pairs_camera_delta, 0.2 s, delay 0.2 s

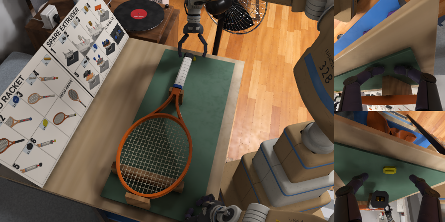R 122 -271 1343, 0 92 39, 100 0 0, 96, tips 0 -57 146, 0 55 147. L 90 325 954, -40 13 91, -73 56 -40, 18, tips 0 17 130, 0 -18 131. Base. Camera 975, 0 -58 -82

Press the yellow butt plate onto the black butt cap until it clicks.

R: position x=+0 y=+5 z=+2 grip=-27 thumb thumb_x=+0 thumb_y=+11 thumb_z=+0 index index_x=+0 index_y=-19 index_z=-10 | L: position x=+0 y=+0 z=+1 rotation rx=+0.0 ry=+0.0 rz=+0.0 grip=-1 thumb thumb_x=+0 thumb_y=+0 thumb_z=+0 index index_x=+0 index_y=+0 index_z=+1 | base forward=+0 left=+0 turn_left=+0.0
